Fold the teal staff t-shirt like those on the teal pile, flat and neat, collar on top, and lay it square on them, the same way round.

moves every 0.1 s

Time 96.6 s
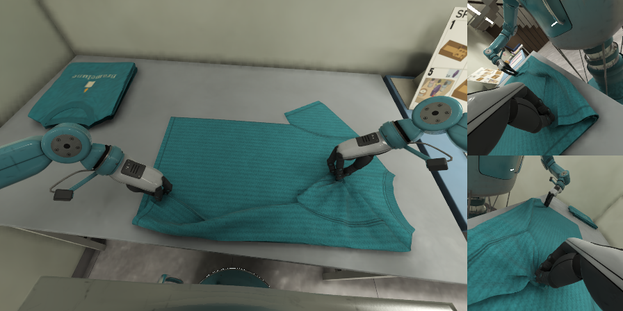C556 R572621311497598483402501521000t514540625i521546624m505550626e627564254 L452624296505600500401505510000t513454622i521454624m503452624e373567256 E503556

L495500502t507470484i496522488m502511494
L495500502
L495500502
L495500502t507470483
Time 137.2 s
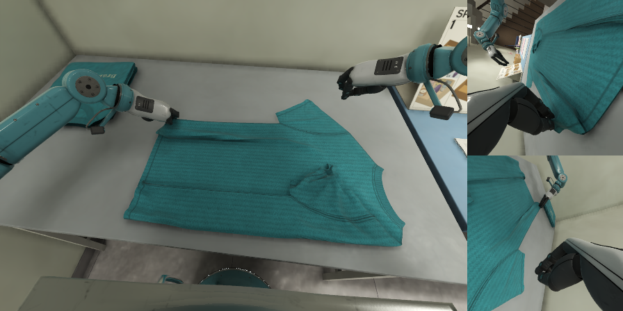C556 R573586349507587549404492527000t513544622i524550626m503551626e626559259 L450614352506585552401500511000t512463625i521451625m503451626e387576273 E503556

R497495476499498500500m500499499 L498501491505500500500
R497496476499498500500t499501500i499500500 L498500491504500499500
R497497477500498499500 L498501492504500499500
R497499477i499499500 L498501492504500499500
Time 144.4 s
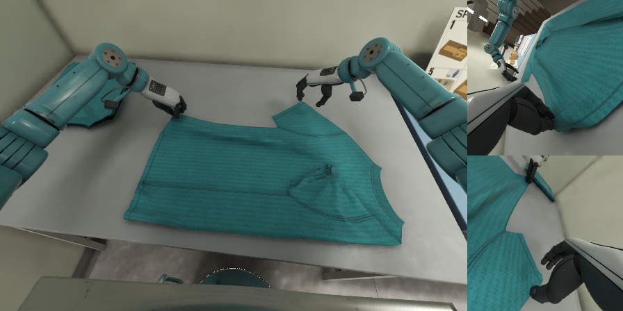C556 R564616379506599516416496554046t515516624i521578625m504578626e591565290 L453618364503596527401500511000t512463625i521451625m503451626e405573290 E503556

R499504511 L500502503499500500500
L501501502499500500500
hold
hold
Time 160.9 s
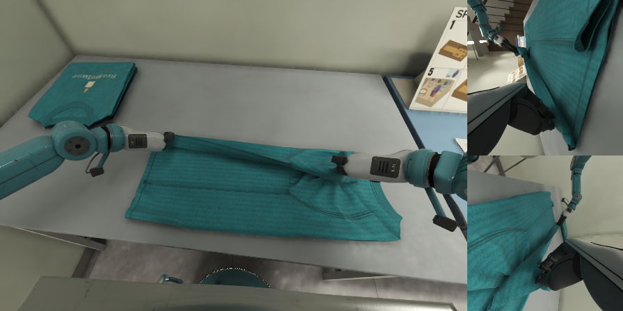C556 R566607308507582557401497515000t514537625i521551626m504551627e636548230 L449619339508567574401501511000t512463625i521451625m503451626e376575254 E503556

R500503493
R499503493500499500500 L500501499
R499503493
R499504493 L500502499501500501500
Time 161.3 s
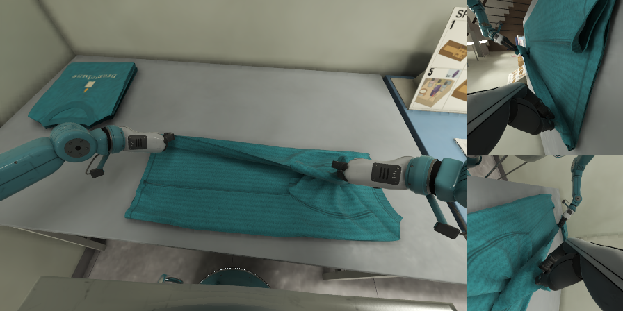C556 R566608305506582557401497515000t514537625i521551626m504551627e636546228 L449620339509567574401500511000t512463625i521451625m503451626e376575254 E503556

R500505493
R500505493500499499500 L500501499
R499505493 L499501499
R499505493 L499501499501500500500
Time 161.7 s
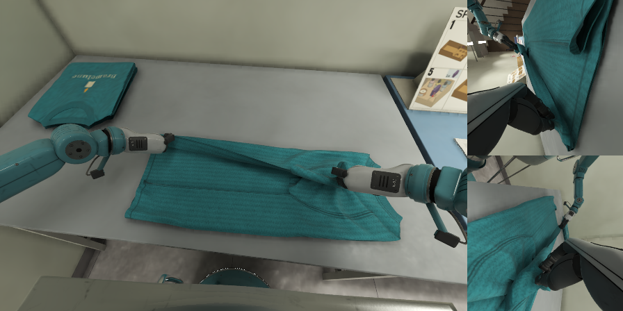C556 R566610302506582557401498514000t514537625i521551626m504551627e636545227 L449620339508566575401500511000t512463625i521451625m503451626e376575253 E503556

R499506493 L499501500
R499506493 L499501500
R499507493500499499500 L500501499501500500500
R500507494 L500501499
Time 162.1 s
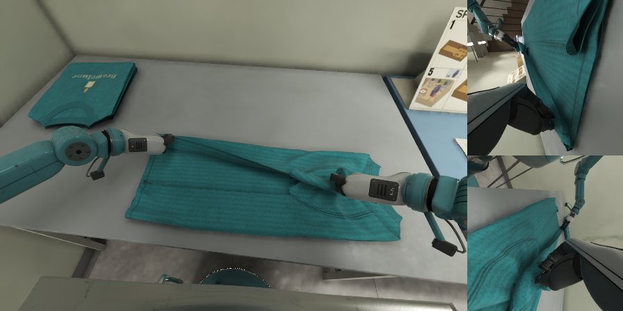C556 R566613299506582557401498513000t514537625i521551626m504551627e636545227 L448620338508565576401500511000t512463625i521451625m503451626e376575253 E503556

R500506495
R500506495 L499502500
R499506496501499500500
R499506496 L500501499501500500500
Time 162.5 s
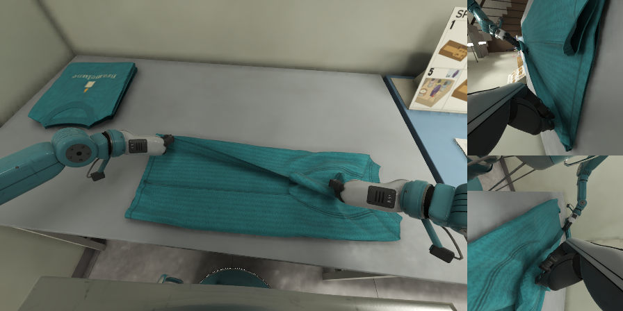C556 R566615297506582558401499513000t514537625i521551626m504551627e636545226 L448621338508565576401500511000t512463625i521451625m503451626e376575253 E503556

R500505497
R500503498500500499500
L499500500
R500500500
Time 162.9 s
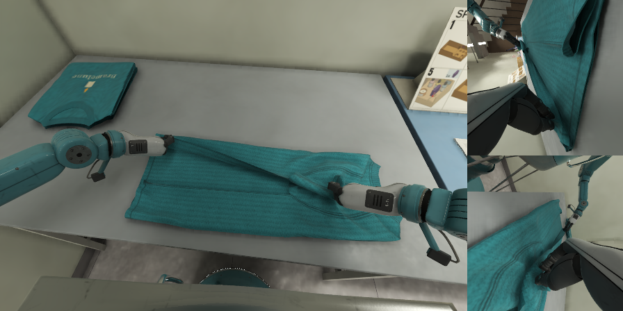C556 R565617297506581558401499512000t514537625i521551626m504551627e636546226 L448621338508564576401499511000t512463625i521451625m503451626e376575252 E503556

hold
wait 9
Rt505539481i497477488m502485492 Lt507461481i497523487m502512493
Rt503524489i498489494m501495495 Lt505476489i499511494m501502496
Rt501500498i500510501m501512500 Lt503500498i500491500m501488499
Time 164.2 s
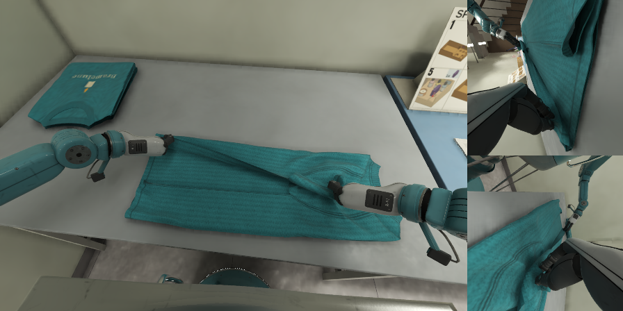C556 R565617297507581558401499512000t514537625i521551626m502551627e636546226 L448621338508564576401500511000t512462625i522451625m502450625e376575252 E503556

Rt501487499i500518500m501515499 Lt503514500i500481501m501481500
Rt501483500i501520500m501515499 Lt503518500i499480500m501481500
Ri501514498m501511499 Li498484499m501489500
Rt500495500i500504499m500506500 Lt500506500i499494500
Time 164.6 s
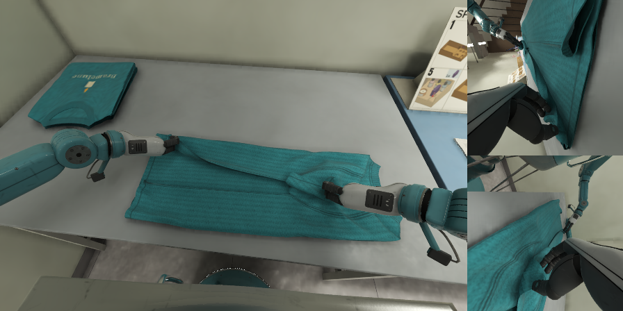C556 R565617297507581558401499512031t515524624i521572625m504568625e636546226 L448621338508564576401499511032t516476624i522430625m504429625e376575252 E503556

Ri500499500 Lt499500500i499499500
hold
Lt500499500i500501500m500501501
hold
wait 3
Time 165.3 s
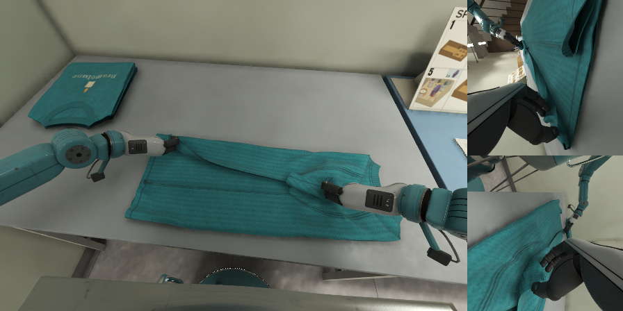C556 R565617297507581558401499512032t515523624i521571625m504571625e636546226 L448621338508564576401499511032t515477624i521429625m505430626e376575252 E503556

R500499500
R501497500498500500500 L500497498498500500500
R501494500496500501500 L500494497497500500500
R501492501495501501500 L500492497496500500500
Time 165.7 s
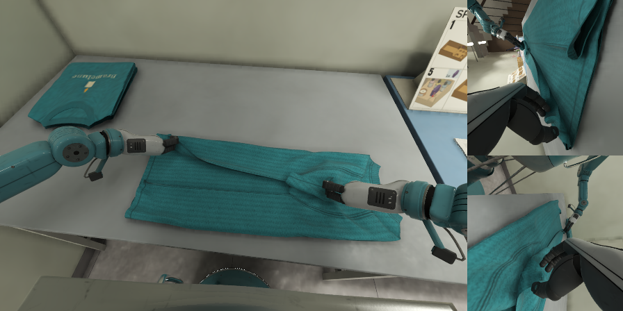C556 R566615296506583555401499512032t515523624i521571625m504571625e636545226 L448620337508566574401500511032t515477624i521429625m505430626e375574252 E503556

R501490501495501501500 L500492498496500500500
R501490501494500501500 L500490499495500500500
R501489501494500501500 L499489500495500501500
R500488503494500501500 L499489502493500501500
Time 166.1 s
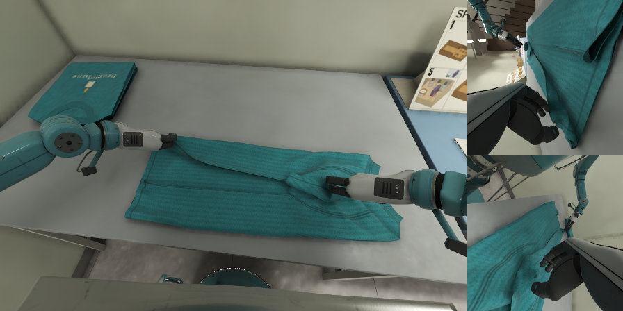C556 R566611297505587549401499513032t515523624i521571625m504571625e636543226 L448616337508571570401500511032t515477624i521429625m505430626e375572254 E503556

R500487504493500501500 L500489504491500501500
R501486508492500501500 L500487507490500501500
R501487510492500501500 L501487510490500501500
R501489513493500501500 L501490512489500501500
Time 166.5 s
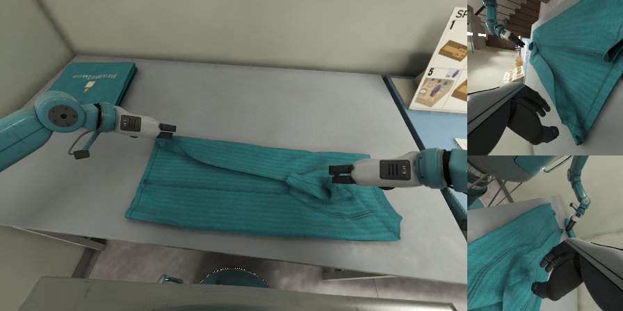C556 R566605300504592538401499513032t515523624i521571625m504571625e636546229 L448611339507581558401500511032t515477624i521429625m505430626e377572260 E503556

R502492514494500501500 L501493513489500501500
R502496515495500501500 L501496513491500501500
R502499515496500500500 L501499513493500501500
R501501516496500500500e497511516 L501500514493500501500
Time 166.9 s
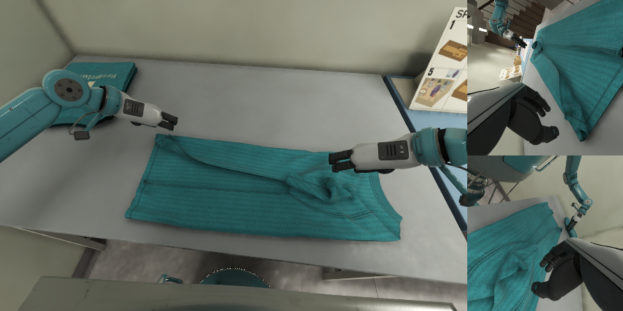C556 R567604305503595532401499513032t515523624i521571625m504571625e635552235 L448610344506587549401500511032t515477624i521429625m505430626e382573268 E503556

R502501516497500500500e496510516 L501501514493500501500
R502501516497500500500 L501501513494500501500
R501502515497500501500 L501502512495500501500
R501502515498500501500 L502501512496500501500
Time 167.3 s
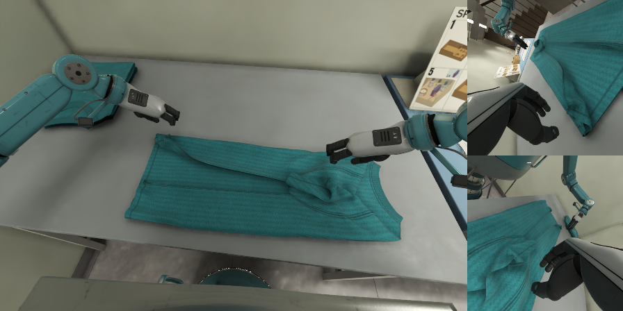C556 R568604311503596527401499513032t515523624i521571625m504571625e633557241 L449610349505591540401500511032t515477624i521429625m505430626e388574275 E503556

R501502512499500500500 L501502510496500500500
hold
L500500501
hold
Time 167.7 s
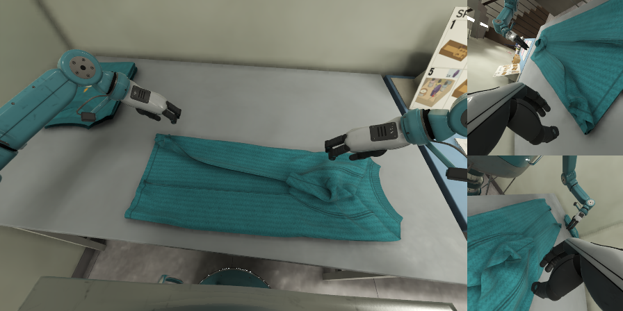C556 R568605314503596526401499513032t515523624i521571625m504571625e632559244 L449611351505593537401501512032t515477624i521429625m505430626e390574278 E503556

hold
R499503502 L502502501
R497506503502500501500 L504504502501499499500
R496508503503500501500 L505505503
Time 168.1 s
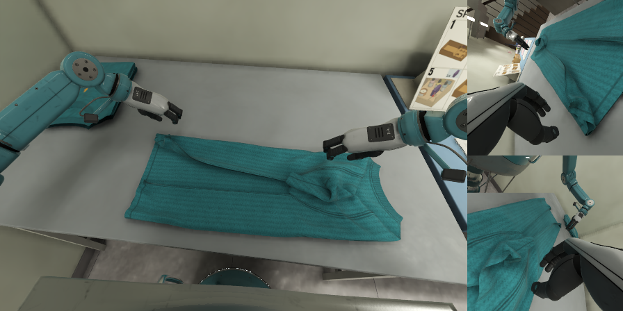C556 R567606315502596527401499513032t515523624i521571625m504571625e632559244 L450611352505593537401501511032t515477624i521429625m505430626e391574278 E503556

R496508502503500501500 L505505503502500498500
R496508502503500502500 L506505502502500498500
R495508502504499502500 L506506502501500498500
R496508501504499501500 L505506501501500497500
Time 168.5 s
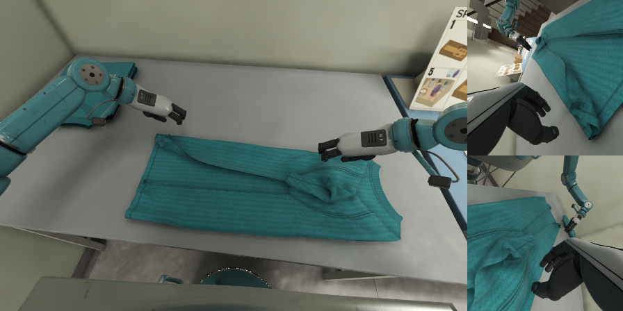C556 R565610316500595533401496512032t515523624i521571625m504571625e632561244 L452614353508592539401504511032t515477624i521429625m505430626e392576278 E503556

R496508501504500501500 L504507501502500497500
R498509500504500502500 L503506501502500498500
R499509500504500502500 L502507500501500498500
R500508499 L501508499
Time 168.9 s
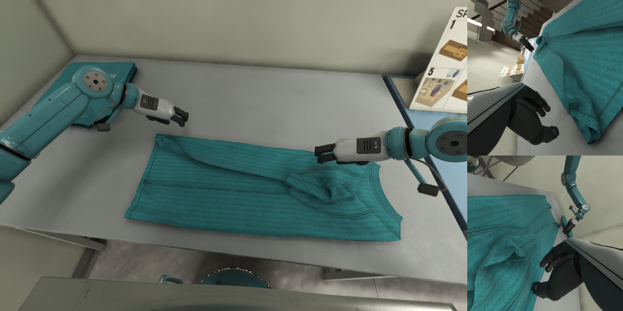C556 R564613316498593537401493512032t515523624i521571625m504571625e632562242 L454616353511591541401507511032t515477624i521429625m505430626e392578277 E503556

R499508497 L501508498
R499508496 L500508498
R500508495 L500508497
R500506494 L500506496
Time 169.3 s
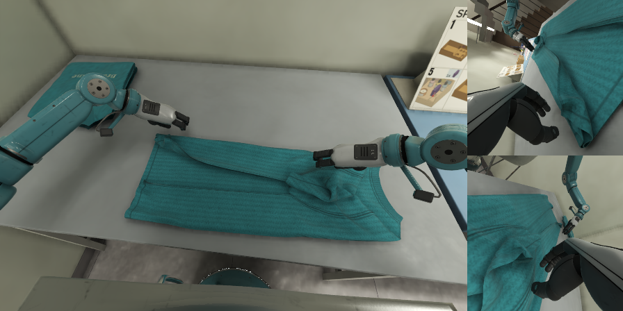C556 R564616315498593538401493512032t515523624i521571625m504571625e632562241 L454620352511590541401507511032t515477624i521429625m505430626e392580276 E503556

R499504493 L499504495
R499502492498500500500 L499503494
R499501492497499500500 L499502493e494497495
R499501491497499500500 L499501492
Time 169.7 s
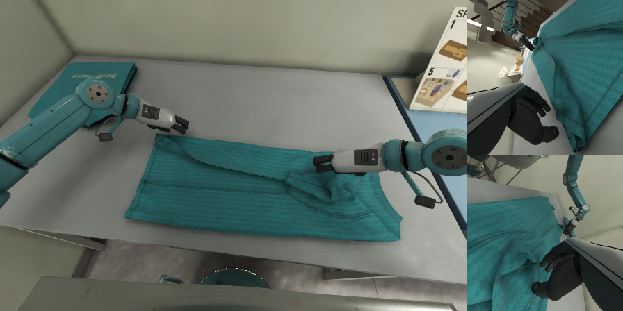C556 R564618311497594535401493511032t515523624i521571625m504571625e633561240 L453621349511590541401507511032t515477624i521429625m505430626e391580274 E503556

R499501489497500500500 L499500491
R499500488497500500500 L498501490
R499500488497500500500 L498501489
R499500488497500500500 L498501489
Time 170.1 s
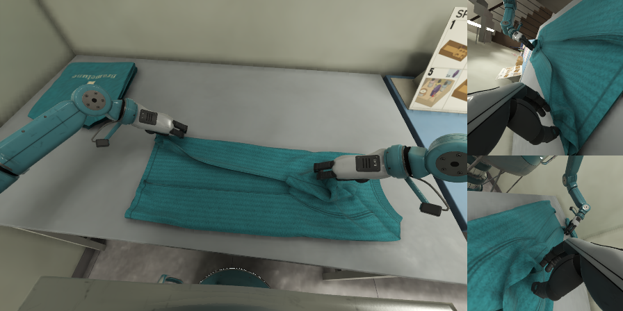C556 R563618306497595531401493512032t515523624i521571625m504571625e633559238 L453622345511590541401507511032t515477624i521429625m505430626e388579271 E503556

R499500488497500500500 L498500489
R499500488497499500500 L498501490
R499501489497499500500 L498501490
R500501490496500500500 L499501491
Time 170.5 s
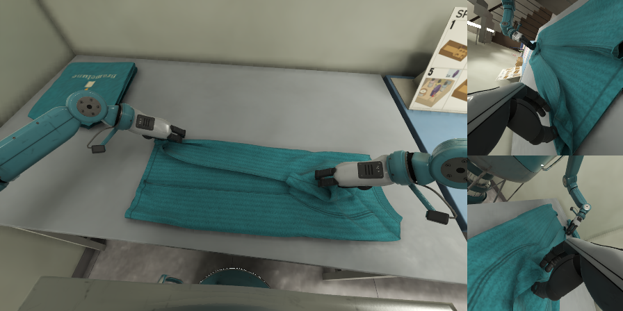C556 R563618301497596527401494511032t515523624i521571625m504571625e634558236 L452622341511590541401507511032t515477624i521429625m505430626e385579268 E503556

R500500490495500500500 L498501491
R499500490495500500500 L498501492
R499500491496500500500 L499501493
R499501491496500500500 L499501493
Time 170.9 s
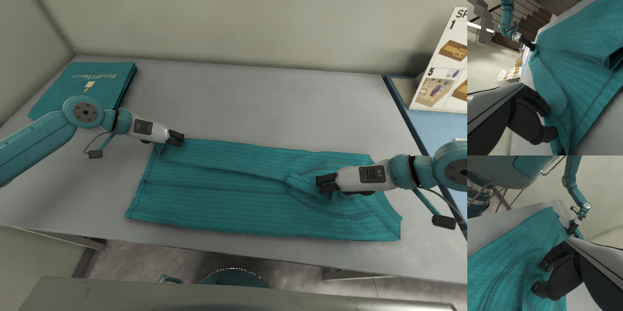C556 R563618297497598521401495512032t515523624i521571625m504571625e634556235 L451622338511590541401507511032t515477624i521429625m505430626e383578265 E503556

R499501491496500500500 L499501493
R499501492497500500500 L499500494
R500501493497499500500 L499500495
R500501493497499500500 L499500495
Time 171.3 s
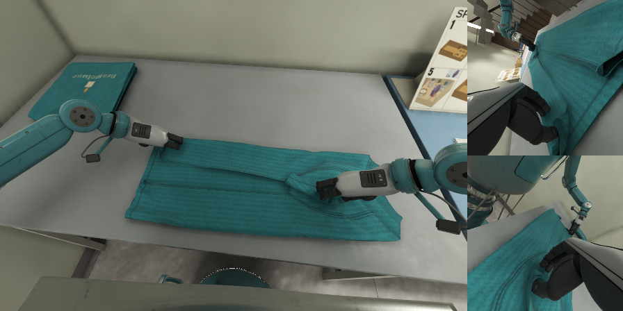C556 R562619293497599516401495511032t515523624i521571625m504571625e635556235 L451622335511590541401507511032t515477624i521429625m505430626e382577263 E503556

R500501494497500500500 L499501495
hold
hold
hold
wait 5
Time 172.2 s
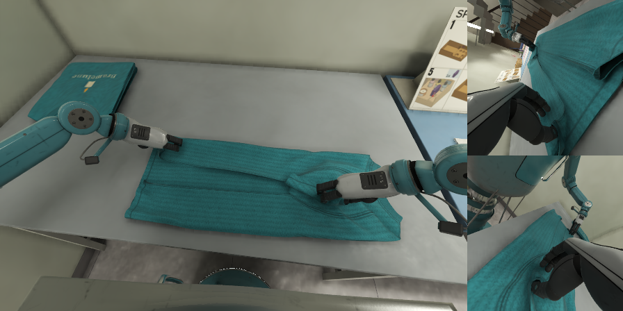C556 R562619292497599514401496511032t515523624i521571625m504571625e635556234 L451623334511590541401507511032t515477624i521429625m505430626e381577262 E503556

R499500498499500500500 L500500498
R499500496498500500500 L499500496
R499500495497500500500 L499500495
R499501494497500500500 L499500494
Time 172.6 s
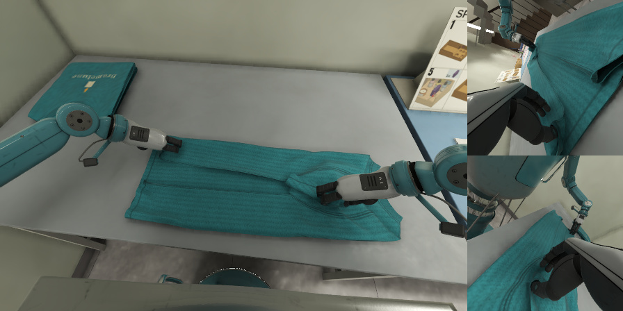C556 R562619291497599511401496512032t515523624i521571625m504571625e635556234 L451623333511590541401507511032t515477624i521429625m505430626e380576261 E503556

R499501493497500500500 L499500493
R499501492496499500500 L498500493
R499501492496499500500 L499500492
R498501492496500500500 L499501492500500499500
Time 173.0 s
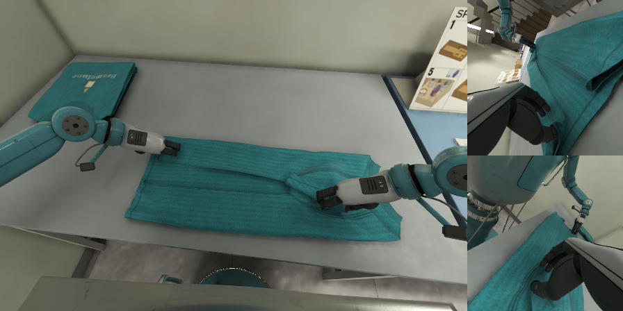C556 R562619287497600506401497511032t515523624i521571625m504571625e635556234 L450623329511590541401507511032t515477624i521429625m505430626e379575259 E503556

R498500490495500500500 L498501492
R499500489495500500500 L498500491
R499500489495500501500 L498500491
R499500488496500501500 L499500490
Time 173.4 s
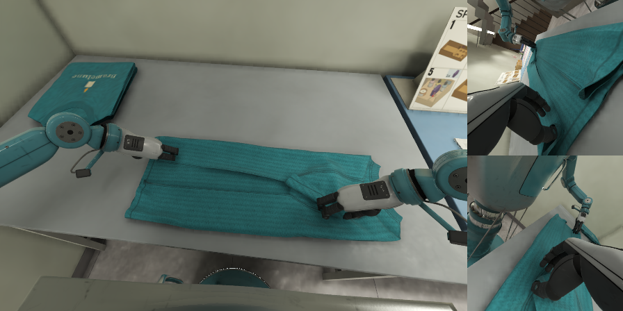C556 R561619283497600499401497511032t515523624i521571625m504571625e635555234 L449623326512590541401508511032t515477624i521429625m505430626e376574256 E503556

R498500486496499501500 L498500491
R498501485495499502500 L498500490
R498501485495500502500 L498500490
R499500487495500502500 L498500491
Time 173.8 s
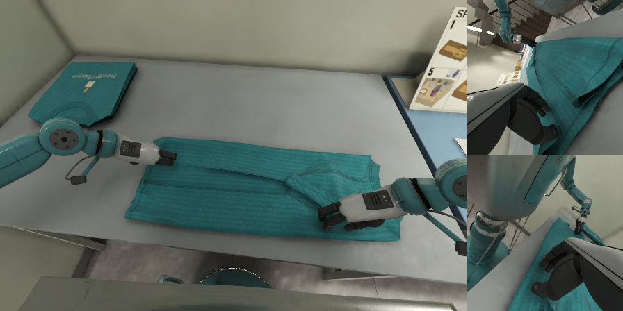C556 R560620276494600492401495511032t515523624i521571625m504571625e635553232 L449623321512590541401508511032t515477624i521429625m505430626e374571253 E503556

R499500489495500502500 L498500492
R499500491495500501500 L499500493
R500498494496500501500 L500498495498500501500
R500496496497500502500 L500496497496500501500
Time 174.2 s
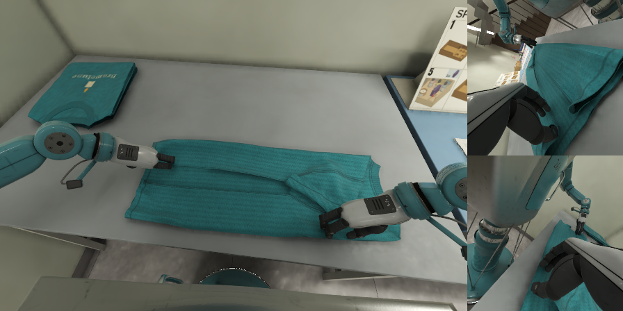C556 R560619272492599486401494511032t515523624i521571625m504571625e636552231 L448622319511591540401507511032t515477624i521429625m505430626e373570252 E503556

R500494498497499501500 L500493497494500501500
R500491498496499501500 L500491498494500501500
R500488499496500501500 L500489498495501501500
R500488499497500501500 L500488498495501501500
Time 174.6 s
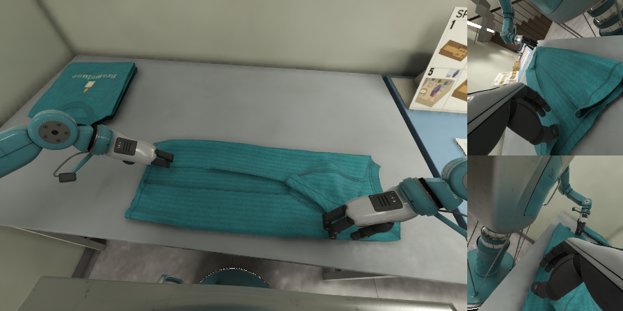C556 R560615271491598481401493511032t515523624i521571625m504571625e636551231 L448618317510594532401507511032t515477624i521429625m505430626e373569254 E503556

R500488499498500501500 L500488498495501501500
R500488499498500501500 L500489499496500501500
R500488500498500501500 L500490500496500501500
R500490500498500501500 L500491500497500501500
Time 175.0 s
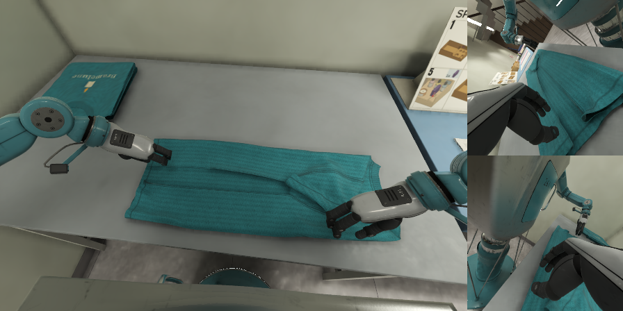C556 R560610271490597478401492511032t515523624i521571625m504571625e636550231 L448614317509596527401506511032t515477624i521429625m505430626e374568256 E503556

R500494500 L500494501498500501500
R500498500499500500500 L500498500499500500500
hold
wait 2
B500501501
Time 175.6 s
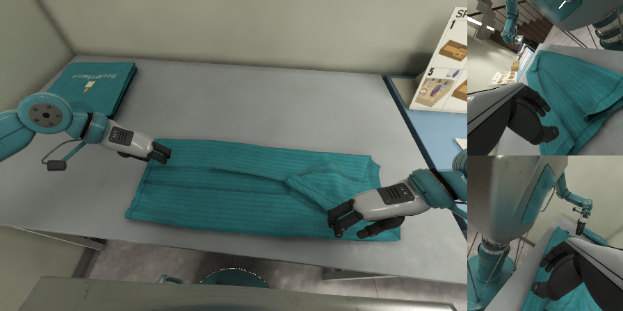C556 R560609271489597477401492511032t515523624i521571625m504571625e636550231 L448613317509596525401506511032t515477624i521429625m505430626e374568257 E503556

B497509507
B492524518
B488536527
B486540530
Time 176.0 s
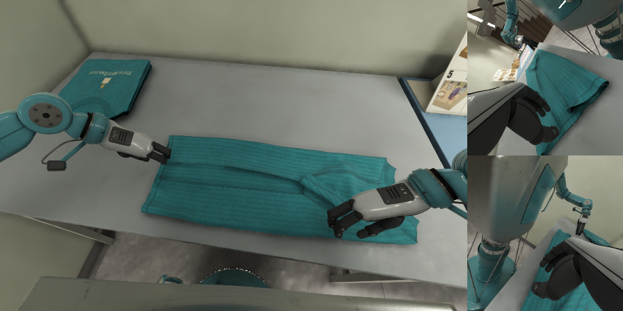C556 R559609271489597477401491511032t515523624i521571625m504571625e632550232 L448613317508596525401505511032t515477624i521429625m505430626e370568254 E503556

B489534525
B494519514
hold
hold
